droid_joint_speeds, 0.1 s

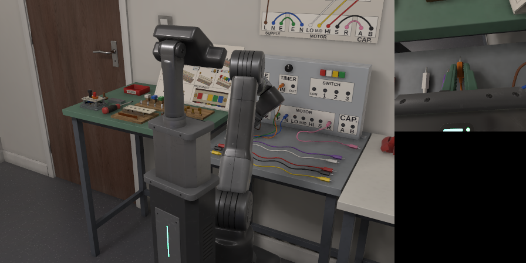R joints -22 34 73 48 69 -93, 536 306 22, -11 70 -71, 99 14 -1, 12. Torso joints 217. Base. Camera -795 -580 671, 71 59 -38, 63 -78 -2

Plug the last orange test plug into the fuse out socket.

[-0.03, -0.34, 0.14, -0.06, -0.26, 0.49, 1.00, 0.000, 0.000, 0.000, 0.00]
